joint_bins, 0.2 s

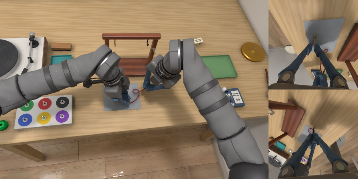R joints 64 32 -60 84 -144 108 40, 624 -152 103, 11 22 -97, -49 -84 -24, 0. L joints 61 8 -68 73 -143 98 121, 574 -79 37, 2 -31 -95, 100 6 0, 8. Camera 254 -109 750, 47 1 -88, 20 -97 10

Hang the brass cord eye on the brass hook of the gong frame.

128 128 128 128 128 128 128 6 125 127 128 125 128 124 127 19
